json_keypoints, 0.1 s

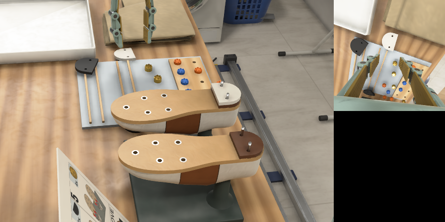R 630 -502 960, -2 13 -99, -98 -20 -1, 70. Base. Camera 818 810 1737, -17 -77 -62, -98 18 5
{"arm": {"points": [632.3, -518.0, 1079.0, 674.0, -493.5, 960.3, 585.7, -511.2, 959.8]}, "base": [0.0, 0.0, 0.000]}

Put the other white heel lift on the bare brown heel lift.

{"arm": {"points": [645.4, -556.5, 1060.7, 689.4, -537.6, 941.8, 599.8, -546.5, 941.3]}, "base": [0.1, 0.1, 0.000]}
